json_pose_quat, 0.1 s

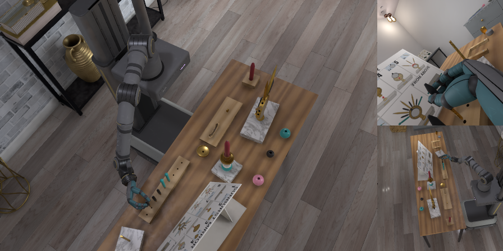R 424 -526 852, 99 11 -1, 11 -99 -1, 9, tips 12 28 105, 18 50 106, 3 50 105. Base. Camera 851 -629 2103, -33 34 -88, 83 55 -10
{"arm": {"position": [0.424, -0.526, 0.852], "rotation": [0.044, -0.709, -0.038, -0.703], "gripper": 0.009, "thumb": [0.012, 0.028, 0.105], "index": [0.018, 0.050, 0.106], "middle": [0.003, 0.050, 0.105]}, "base": [0.000, 0.000, 0.000]}

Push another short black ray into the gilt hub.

{"arm": {"position": [0.428, -0.525, 0.860], "rotation": [0.053, -0.707, -0.050, -0.704], "gripper": 0.000, "thumb": [0.011, 0.032, 0.104], "index": [0.018, 0.048, 0.105], "middle": [0.003, 0.049, 0.104]}, "base": [0.000, 0.000, 0.001]}
